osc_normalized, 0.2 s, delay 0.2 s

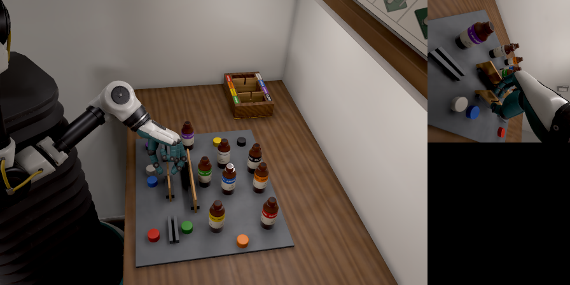R 259 -375 68, -28 -37 -88, 80 -60 0, 20, tips 16 27 124, 23 64 125, 6 62 125, -10 40 66, -21 39 59. Base. Camera -123 -888 735, 54 50 -67, 70 -71 3

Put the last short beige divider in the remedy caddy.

[0.000, 0.001, -0.002, 0.000, 0.000, 0.000, 0.83, -0.003, 0.015, 0.000, 0.000, -0.016, 0.000, 0.000, -0.020, 0.000, 0.000, 0.000, 0.000, 0.000, 0.000, 0.000, 0.000, 0.000, 0.000]
